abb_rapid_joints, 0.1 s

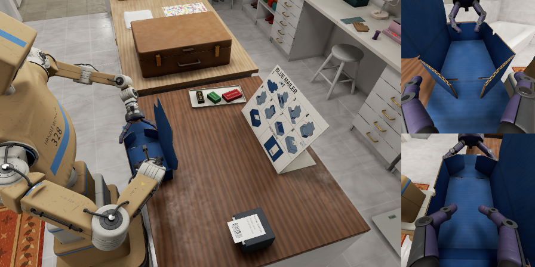R joints 73 40 -90 98 -42 17 142, 379 -74 931, -6 76 -65, 100 8 0, 40, tips 0 -29 145, 0 28 145. L joints 29 39 -41 89 -56 17 115, 369 94 896, 7 -92 -38, -100 -7 -1, 126, tips 0 92 134, 0 -93 134. Torso joints 537. Base. Camera 395 -788 1865, 19 64 -75, 96 -28 1
T_ROB_R: MoveAbsJ [73.3,40.4,-89.9,97.8,-41.9,16.8,142.5], vmax, fine, tool0;
T_ROB_R: g_MoveTo 40.5;
T_ROB_R: Set_thumb [0.0,-29.3,145.4];
T_ROB_R: Set_index [0.0,27.8,145.5];
T_ROB_L: MoveAbsJ [29.1,38.6,-40.9,89.4,-56.2,17.3,114.7], vmax, fine, tool0;
T_ROB_L: g_MoveTo 126.1;
T_ROB_L: Set_thumb [0.0,92.5,134.4];
T_ROB_L: Set_index [0.0,-93.4,134.0];
Set_torso [536.8];
Set_base [0.0,0.0,0.0];

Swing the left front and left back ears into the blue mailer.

T_ROB_R: MoveAbsJ [73.1,33.7,-91.6,95.5,-43.9,10.1,144.3], vmax, fine, tool0;
T_ROB_R: g_MoveTo 35.0;
T_ROB_R: Set_thumb [0.0,-27.7,145.5];
T_ROB_R: Set_index [0.0,26.3,145.7];
T_ROB_L: MoveAbsJ [28.9,40.3,-40.4,88.9,-56.8,19.2,113.9], vmax, fine, tool0;
T_ROB_L: Set_thumb [0.0,88.7,137.0];
T_ROB_L: Set_index [0.0,-90.0,136.3];
Set_base [0.0,-0.1,0.0];
